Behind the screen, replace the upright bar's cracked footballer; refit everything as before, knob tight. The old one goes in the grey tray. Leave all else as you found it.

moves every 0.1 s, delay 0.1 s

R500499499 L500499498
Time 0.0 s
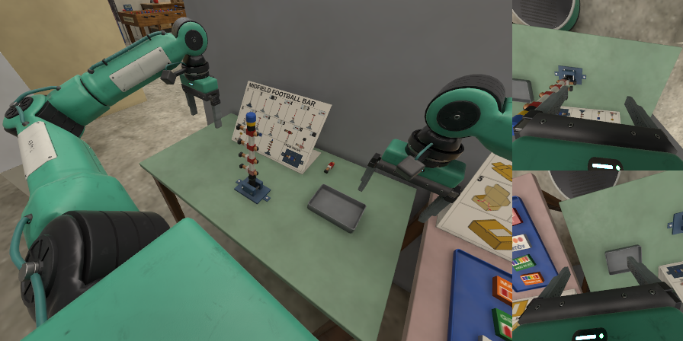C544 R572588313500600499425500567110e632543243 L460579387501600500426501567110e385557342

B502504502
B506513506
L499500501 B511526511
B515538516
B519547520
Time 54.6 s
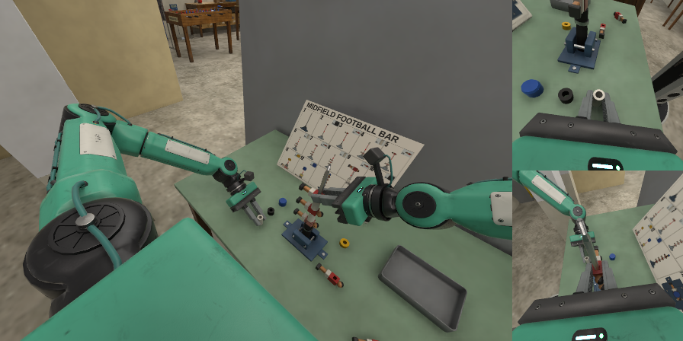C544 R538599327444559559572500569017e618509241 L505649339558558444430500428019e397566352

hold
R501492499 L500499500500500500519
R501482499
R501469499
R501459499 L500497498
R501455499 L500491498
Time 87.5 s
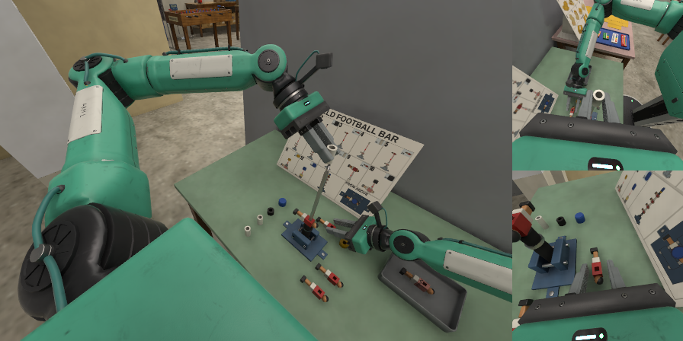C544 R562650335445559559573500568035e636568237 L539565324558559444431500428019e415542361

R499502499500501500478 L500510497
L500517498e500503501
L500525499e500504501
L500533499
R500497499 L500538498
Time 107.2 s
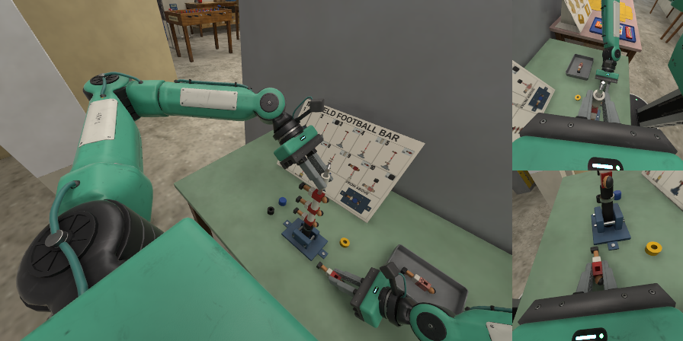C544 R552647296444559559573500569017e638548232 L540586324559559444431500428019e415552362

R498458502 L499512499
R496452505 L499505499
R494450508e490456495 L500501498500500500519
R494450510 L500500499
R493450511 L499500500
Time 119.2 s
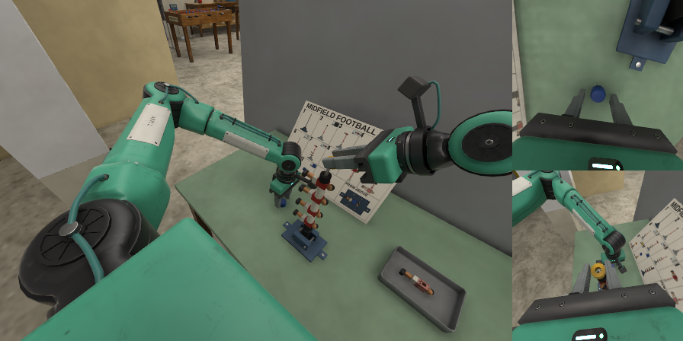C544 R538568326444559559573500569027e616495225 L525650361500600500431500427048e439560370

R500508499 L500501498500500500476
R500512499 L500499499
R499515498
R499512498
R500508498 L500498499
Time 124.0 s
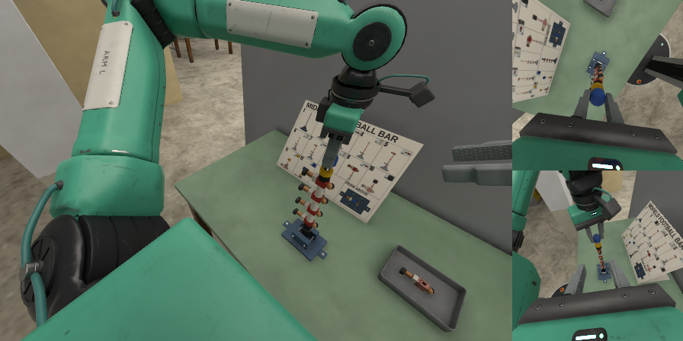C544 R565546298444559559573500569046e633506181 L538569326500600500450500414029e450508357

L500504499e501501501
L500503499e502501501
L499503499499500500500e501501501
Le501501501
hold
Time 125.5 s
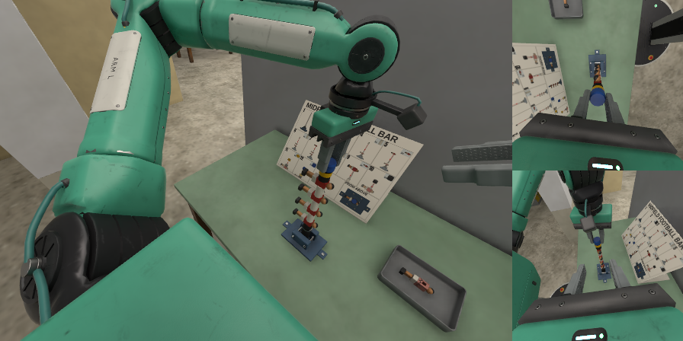C544 R565546298444559559573500569046e633506181 L538572326500600500406500467029e452515361

L498501499500554500500
L498501499500554500500
L498501499500553500500e502515507
L498501499500554500500
L498501499500554500500
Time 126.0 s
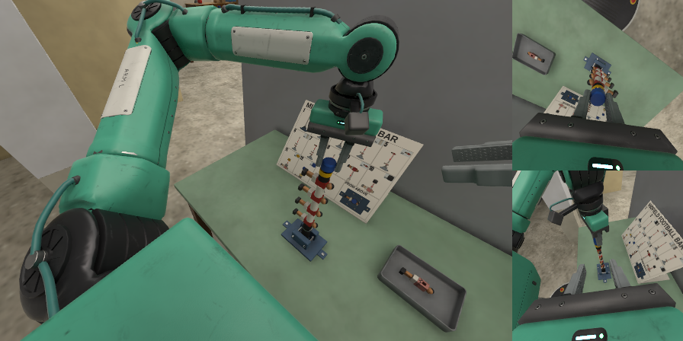C544 R565546298444559559573500569046e633506181 L538572326500600500415500553029e453520364

L498501499500553500500e503514506
L498500499500553500500
L498500499500553500500
L498500499500554500500e502513505
L497500499500554500500
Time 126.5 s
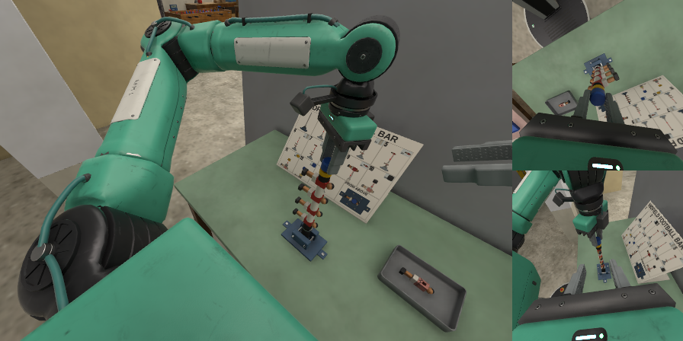C544 R565546298444559559573500569046e633506181 L538572325500600500508500600029e455529367

L497500500500553500500
L497500500500553500500e504514504
L498500500500553500500
L498500500500553500500e504512503
L498500500500554500500
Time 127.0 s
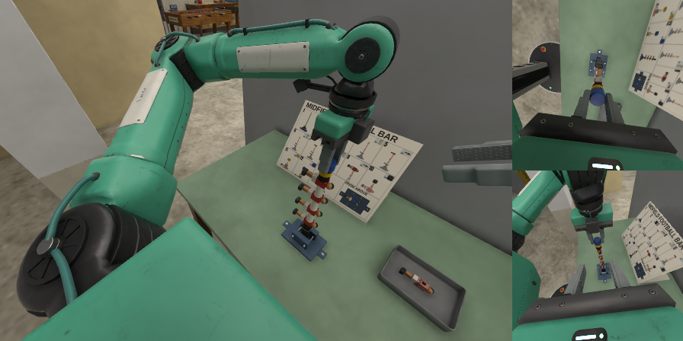C544 R565546298444559559573500569046e633506181 L538572326500600500582500557029e457534368

L498500500500553500500
L498500500500553500500e503511503
L498500500500554500500
L498500500500553499500e499501500
L498500500500553499500e497499500
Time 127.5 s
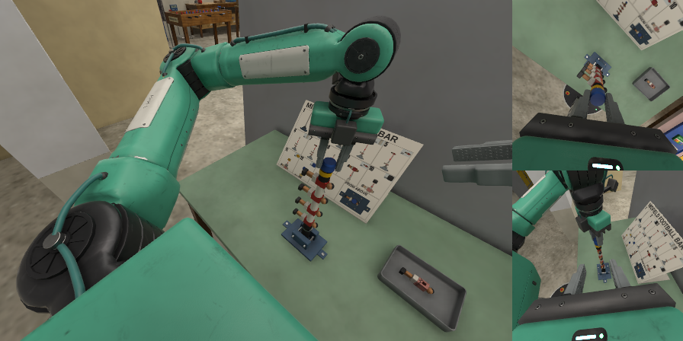C544 R565546298444559559573500569046e633506181 L538572325500600500588500453029e459539370

L498500500500553500500
L498500500500554500500e499499500
L498500500500553499500e498497499
L498500500500553500500
L498500500500550500500e504511502
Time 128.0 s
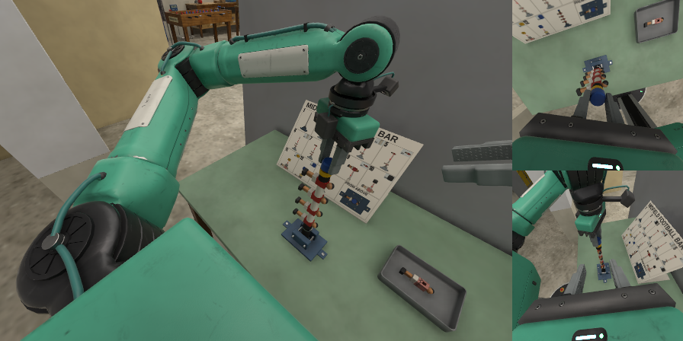C544 R565546298444559559573500569046e633506181 L538572326500600500520500402029e458539370

L498500500500532500500
hold
L498500499500502500500
hold
L499499500
hold
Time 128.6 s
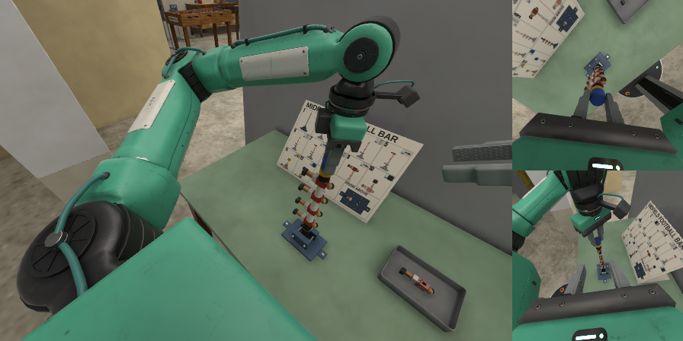C544 R565546298444559559573500569046e633506181 L538572326500600500481500402029e460542370

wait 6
L499499499500500500510
hold
hold
L499499499500486500500
L499500499500464500500
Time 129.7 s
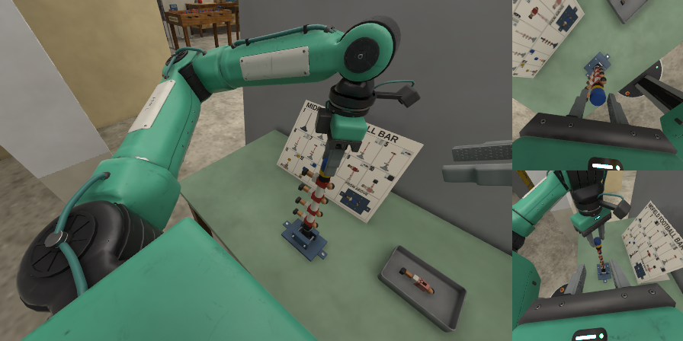C544 R565546298444559559573500569046e633506181 L538572325500600500484500401039e460541370

L499500499500450500500e496490498
L499499499500447500500
L499498499500446500500e496487497
L499499499500446500500
L500499499500447500500
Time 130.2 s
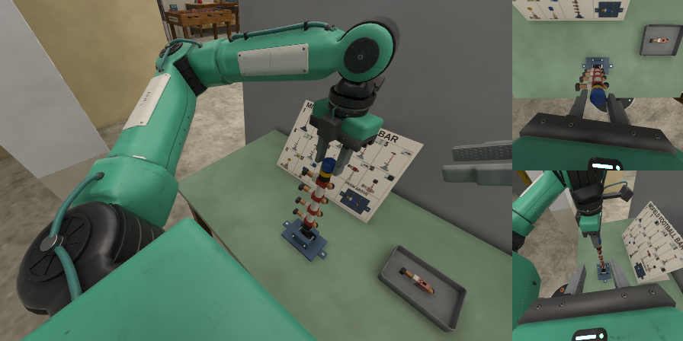C544 R565546298444559559573500569046e633506181 L538572325500600500562500422039e458537369

L499499500500446500500e497487496
L499500500500446500500
L499499499500446500500
L499499499500446500500e498488496
L500499499500446500500
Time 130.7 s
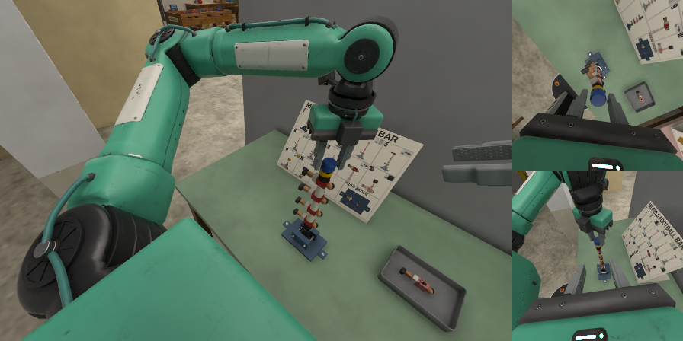C544 R565546298444559559573500569046e633506181 L538572326500600500598500521039e455529367

L499499499500446500500e497486495
L499499499499446500500
L499499499500447500500e498487495
L499499500500447501500
L500499499500446500500e497487495
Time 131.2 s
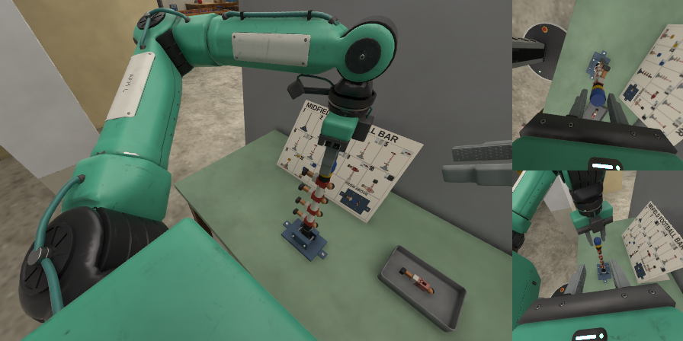C544 R565546298444559559573500569046e633506181 L538572326500600500534500594039e453522364

L500499499500446500500
L499499499500446500500e498486494
L499499499500446500500
L499499499500447500500e498486493
R499500499 L499500499500446500500
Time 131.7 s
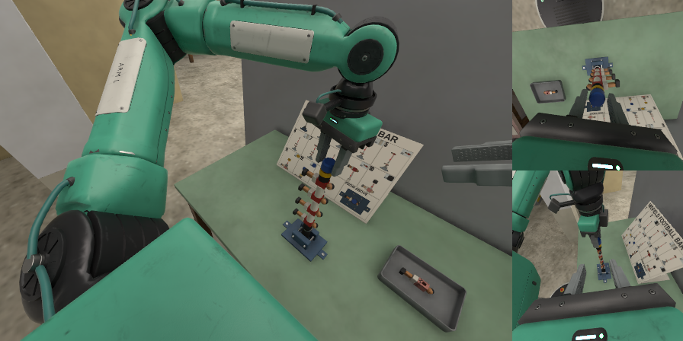C544 R565546298444559559573500569046e633506181 L538572325500600500438500578039e452514361

L499499499500446500500e497485492
L499499499500447500500
L500499499500447499500e498484490
L500499499500446499500
L499499499500446500500e499482488
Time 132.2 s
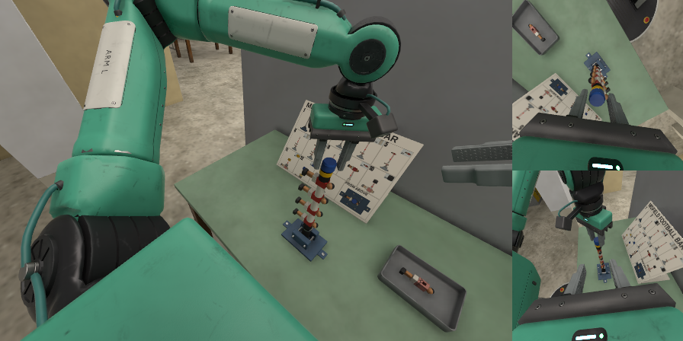C544 R565546298444559559573500569046e633506181 L538572325500600500401500489039e451505355

L499499499500446500485
L499499500500460500500
L499501500500483500500
L498501499500511500500
L498501499500537500500e502512509
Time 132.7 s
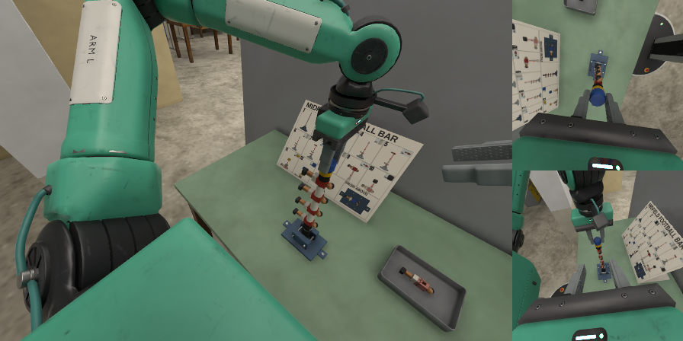C544 R565546298444559559573500569046e633506181 L538572326500600500429500430029e450500352

L498501499500552500494
L498501499500556500500
L498501499500557500500e503519512
L498501499500557500500
L498501499500557500500e503518510
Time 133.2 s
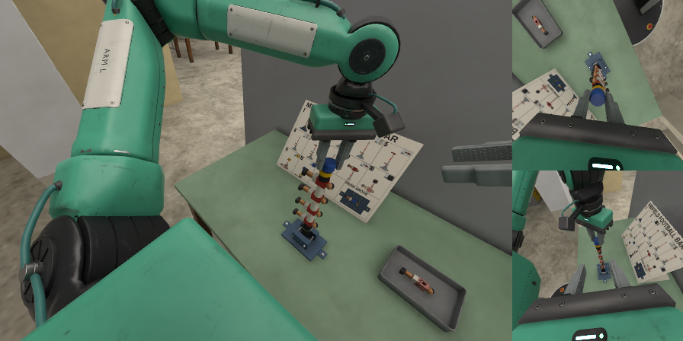C544 R565546298444559559573500569046e633506181 L538572326500600500400500509029e451508357

L498501499500557500500
L498501499500557500500e504518510
L498501499500557500500
L498501499500557500500e504516508
L498501499500557500500
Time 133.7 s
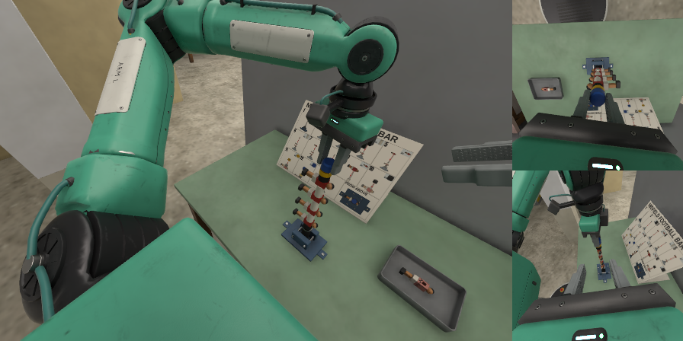C544 R565546298444559559573500569046e633506181 L538572326500600500458500591029e452517362

L498501499500557500500e504516507
L498501499500558500500
L498501499500557500500e504515506
L498501499500557500500
L498501499500557500500
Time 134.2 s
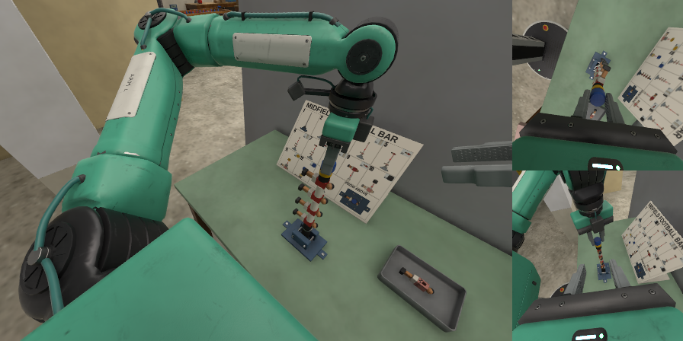C544 R565546298444559559573500569046e633506181 L538572325500600500566500576029e454526366

L498501499500557500500e504515505
L498501499500557500500
L498501499500557500500e504514504
L498501499500557500500
L498501499500557500500e504514504
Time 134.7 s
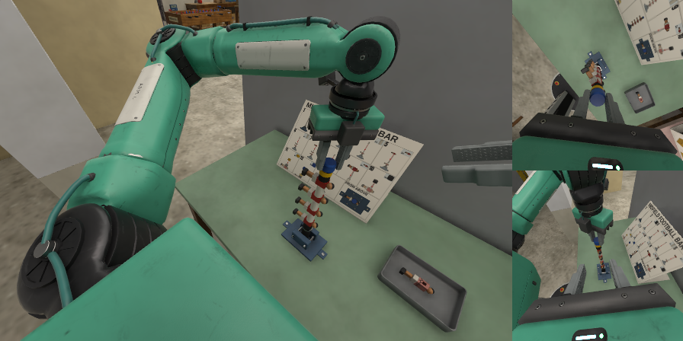C544 R565546298444559559573500569046e633506181 L538572325500600500600500491029e456531367

L498501499500557499500
L498501499500557499500
L498501499500557500500e504513503
L498500499500557500500
L499500499500558500500
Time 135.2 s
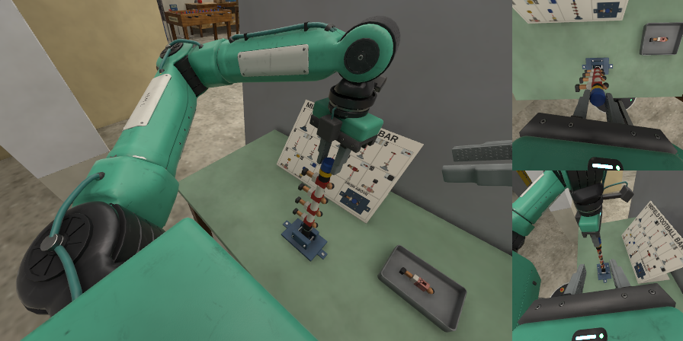C544 R565546298444559559573500569046e633506181 L538572325500600500543500410029e458538369

L498500499500557500500e506513502
L498500499500542500500
L498500499500520500500
hold
hold
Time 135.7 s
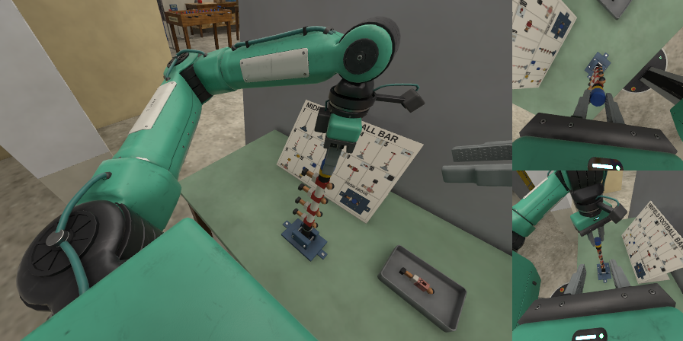C544 R565546298444559559573500569046e633506181 L538572325500600500465500406029e460543370

L499500499500501500510
L499499499500497500500
L499499499500478500500
L499499500500457500500e496490498
L499499500500446500500
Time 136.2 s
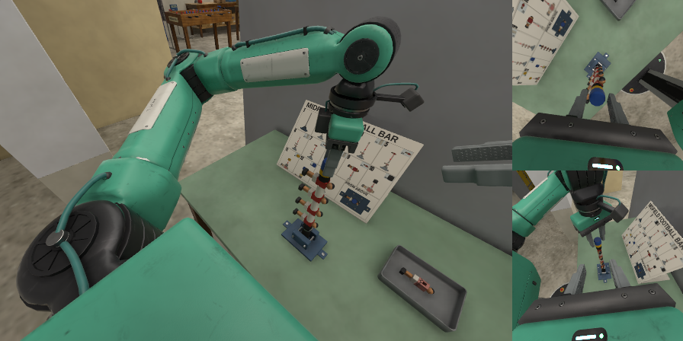C544 R565546298444559559573500569046e633506181 L538572325500600500478500403039e460543370

L499498499500444500500
L499499499500445500500e495488498
L499500500500445500500
L499499499500444500500
L499499499500444500500e496488497
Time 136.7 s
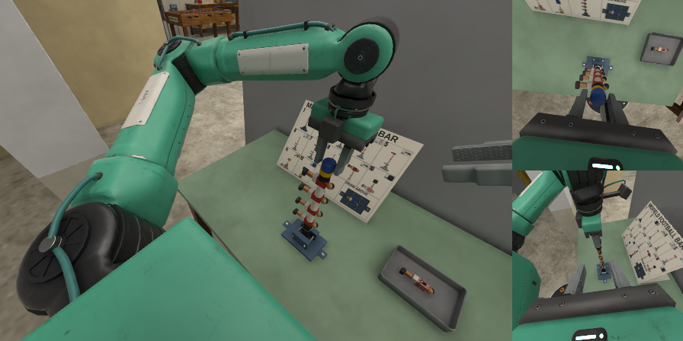C544 R565546298444559559573500569046e633506181 L538573326500600500579500438039e457535369

L500499499500445500500
L499499499500445500500e497487496
L499499499500444500500
L499499500500444500500e497488496
L500499499500445500500
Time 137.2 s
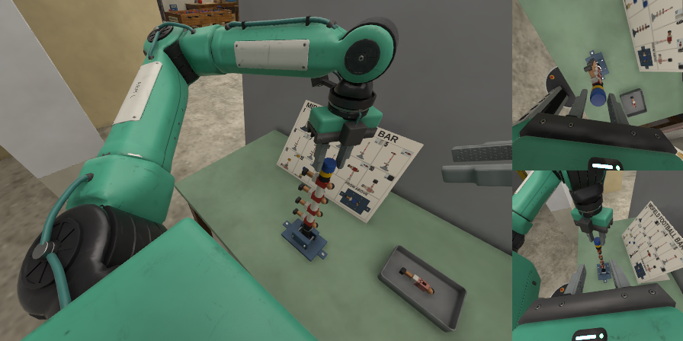C544 R565546298444559559573500569046e633506181 L538572325500600500593500537039e455528366

L499499499500445500500e498486495
L499499499499445500500
L499499499500444500500e497486494
L499499499500445500500
L500499499500445500500e498486494
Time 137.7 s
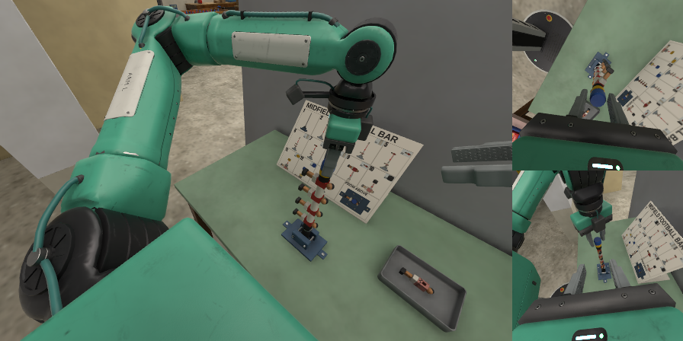C544 R565546298444559559573500569046e633506181 L538572325500600500515500599039e453520363

L500499500499444500500
L499499499500444500500e498485493
L499499499500444500500
L499499499500445500500e498484492
L499499499500445500500
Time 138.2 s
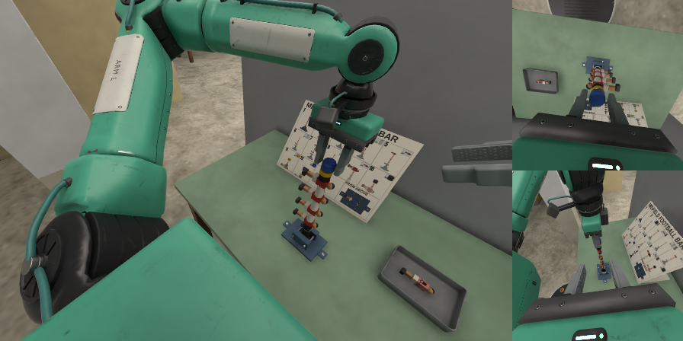C544 R565546298444559559573500569046e633506181 L538572325500600500422500562039e451512360

L499499499500445500500e499484491
L499499500500445500500
L499499499500445500500e499483489
L499499499500445500500
L500499499500448500485e500483488
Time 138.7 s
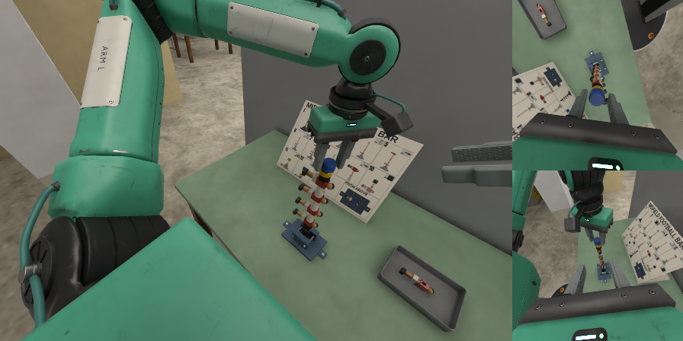C544 R565546298444559559573500569046e633506181 L538572325500600500403500474039e451505355

L500500499500467500500
L499501499500492500500
L498501499500522500500
L498501499500545500494e501516512
L498501499500555499500
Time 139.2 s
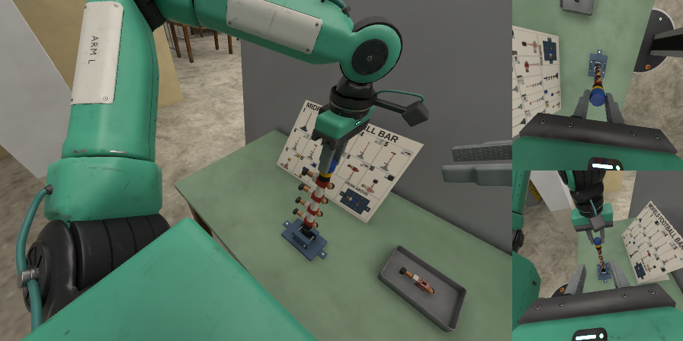C544 R565546298444559559573500569046e633506181 L538572326500600500414500449029e451503354

L499501499500557500500
L499501499500557500500e503519512
L499501499500557500500
L498501499500557500500e503518510
L498501499500557500500
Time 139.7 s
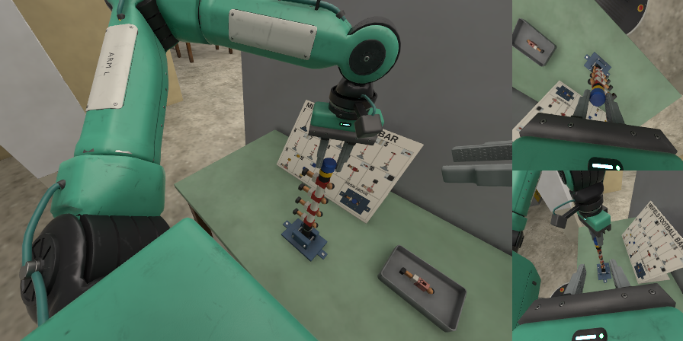C544 R565546298444559559573500569046e633506181 L538572326500600500413500549029e452513360

L498501499500557500500e503517509
L498501499500557500500
L498501499500556500500e504516507
L498501499500557500500
L498501499500558500500e504516507
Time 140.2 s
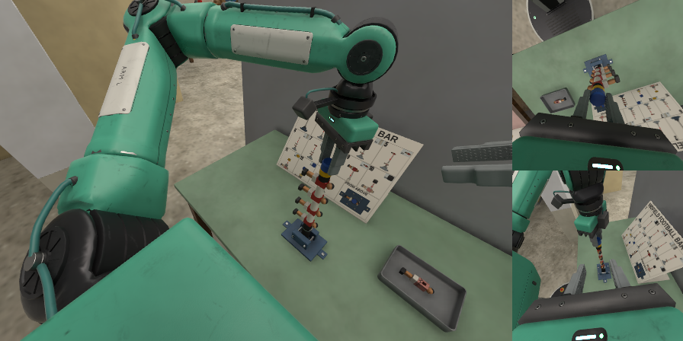C544 R565546298444559559573500569046e633506181 L538572325500600500487500599029e453519363

L498501499500557500500
L498501499500557500500
L498501499500557500500e504515505
L498501499500557500500
L498501499500558500500e504514505
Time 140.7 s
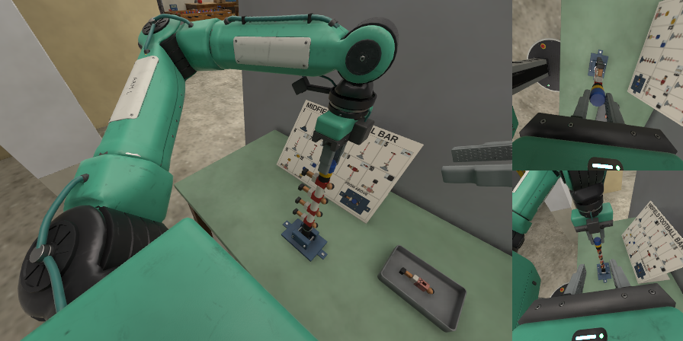C544 R565546298444559559573500569046e633506181 L538572325500600500585500552029e455528366

L498501499500557500500
L498501499500557500500
L498501499500557499500e503515504
L499501499500557499500
L498501499500557500500
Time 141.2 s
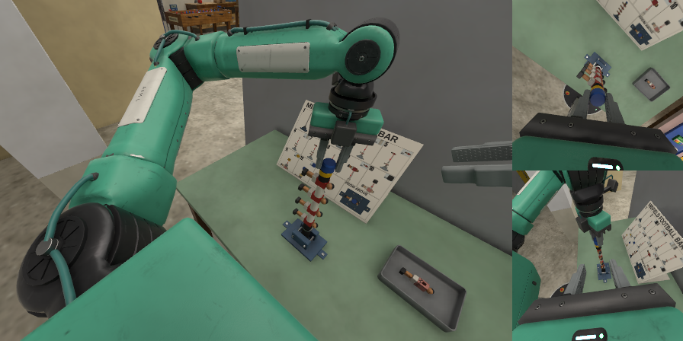C544 R565546298444559559573500569046e633506181 L538573325500600500588500452029e457535369

L498501499500557500500e504513503
L499500499500558500500
L499500499500558500500
L499500499500557500500e504513503
L498500499500553499500
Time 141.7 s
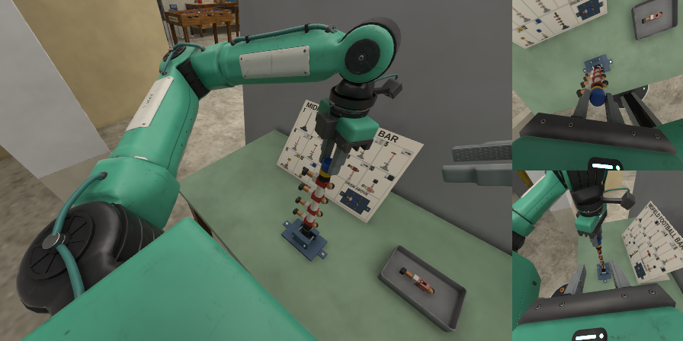C544 R565546298444559559573500569046e633506180 L538572325500600500502500400029e460541370

L498500499500533499500
L498500499500512500500
hold
hold
L499500499500500500510
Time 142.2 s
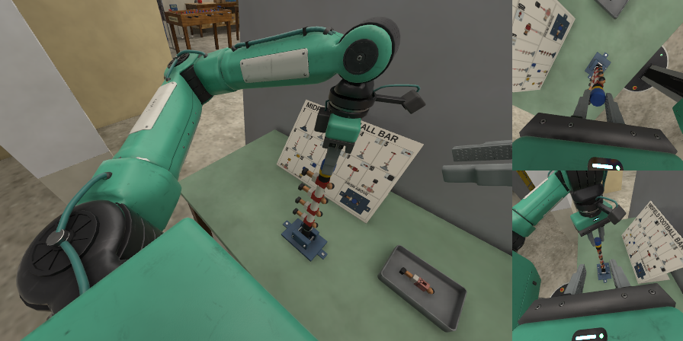C544 R565546298444559559573500569046e633506181 L538573325500600500462500407029e460543370

L499499499500496500500
L499499499500478500500
L499499499500459500500e495490499
L499499500500450500500
L499499500500448500500
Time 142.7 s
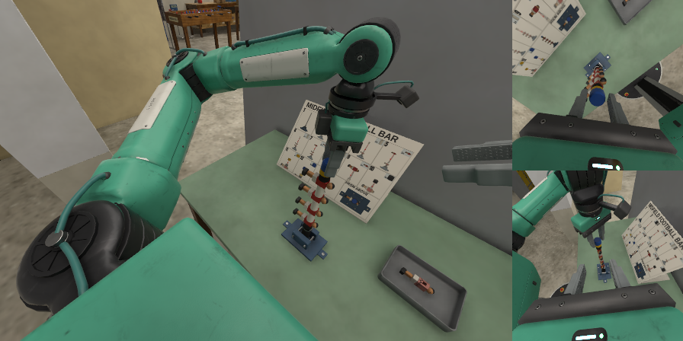C544 R565546298444559559573500569046e633506181 L538573325500600500493500400039e460541370

L499499499500448500500e497490498
L499499499500448500500
L499499499500448500500e496488497
L499500499500448500500
L500499499500449500500e497488497
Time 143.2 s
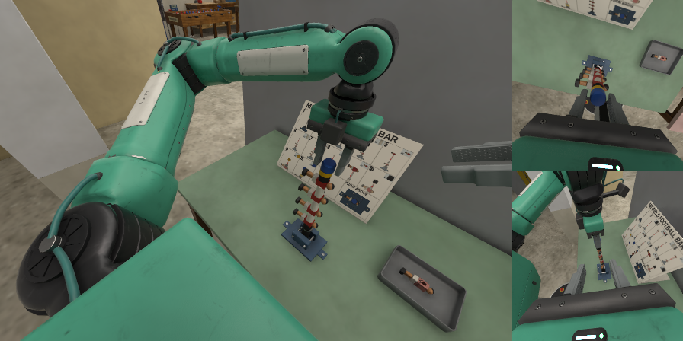C544 R565546298444559559573500569046e633506181 L538573325500600500579500439039e457535369

L500499499500449500500
L499499499500448500500
L499499499500448500500e496487496
L499499500500448500500
L499499499500448500500
